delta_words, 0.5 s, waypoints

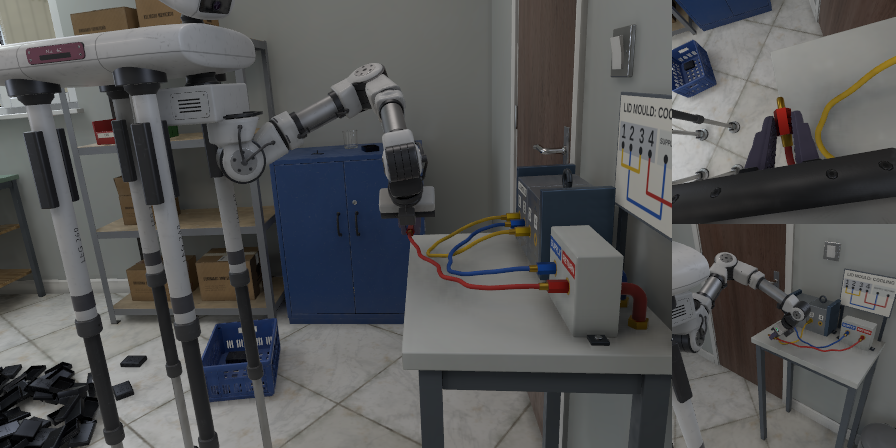R 139 319 1063, 13 77 63, 98 0 -19, 18. Base. Camera 380, -2 27 96, 100 8 0

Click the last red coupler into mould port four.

R right 39 up 55 near 39 cw 27 close 18 B500500500
